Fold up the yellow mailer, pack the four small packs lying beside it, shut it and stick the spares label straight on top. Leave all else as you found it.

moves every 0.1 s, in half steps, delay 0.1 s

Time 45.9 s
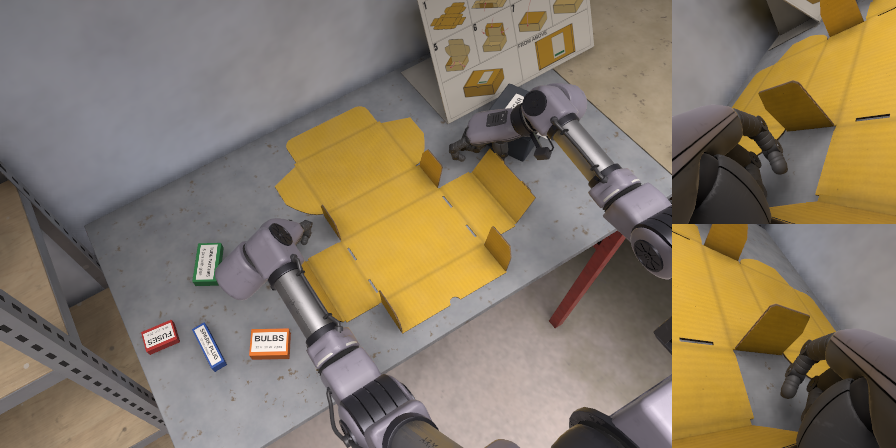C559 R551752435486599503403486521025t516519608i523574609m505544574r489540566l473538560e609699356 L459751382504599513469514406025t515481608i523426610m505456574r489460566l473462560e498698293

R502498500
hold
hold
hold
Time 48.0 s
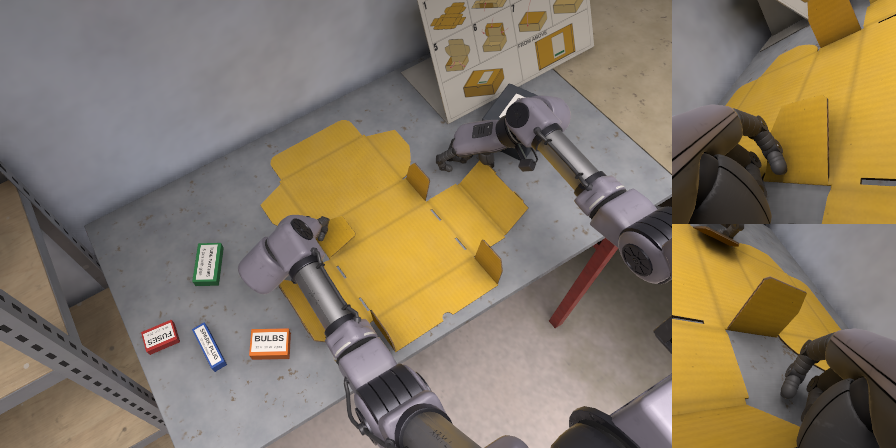C559 R544756432486599503403486520026t515518608i523574609m505544574r489540566l473538560e604698354 L466757387505599513469514406024t516481608i523426609m505456574r489460566l473462560e503698296

R506472501502492500500t501501500 L425458486500490500500
R498476488t500500501 L415468468
R493490477t499500500 L426488450i500501500
R494498481 L444498434
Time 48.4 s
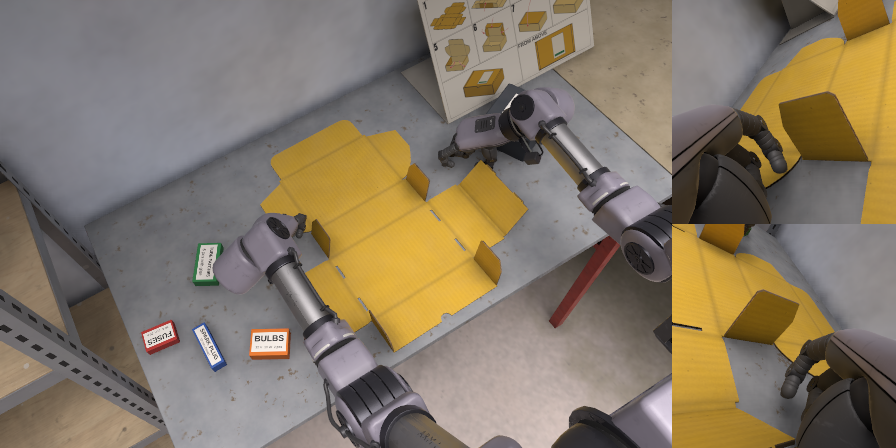C559 R545752431486599503402486516025t516519608i523574609m505544574r489540566l473538560e605699354 L454750384504599514474514405026t515482609i523425610m505456574r489460566l473462560e496696295

L482502439
L530508458
L548512472
L530508488
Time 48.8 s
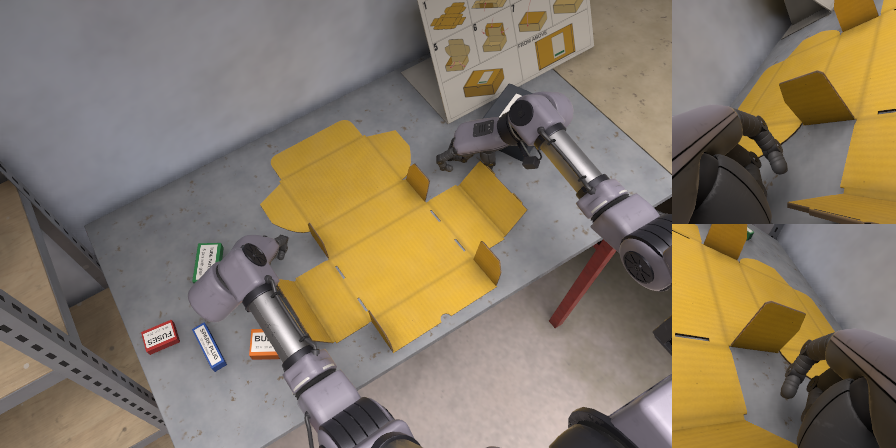C559 R544751429486599503402486516025t515519608i523574609m505544574r489540566l473538560e604700352 L450750372504599513474514405026t515482609i523426610m505456574r489460566l473462560e493700284

L506502497
R498500502 Lt500499499
hold
hold
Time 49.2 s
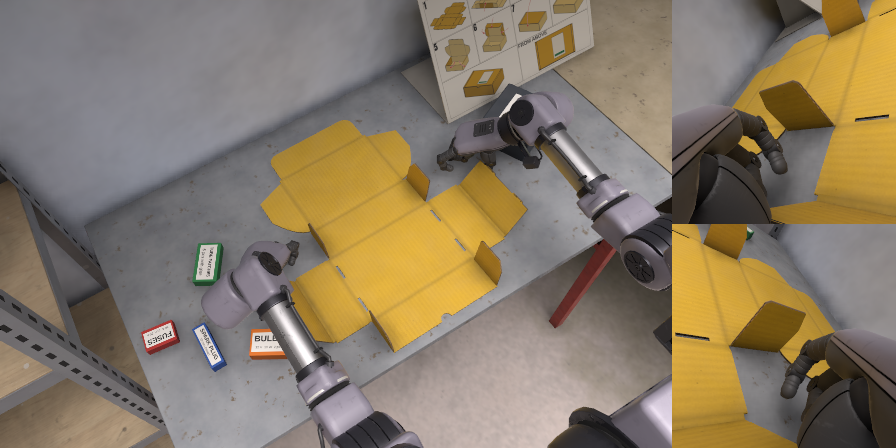C559 R544751429486599503402486516025t515519608i523574609m505544574r489540566l473538560e604700352 L453751371504599513474514404026t515482609i523426610m505456574r489460566l473462560e496702282

R489494490 L511494508
R476490481 L522490515
R471494476 L530494520500502502500
R471504478t501500500 L530502518
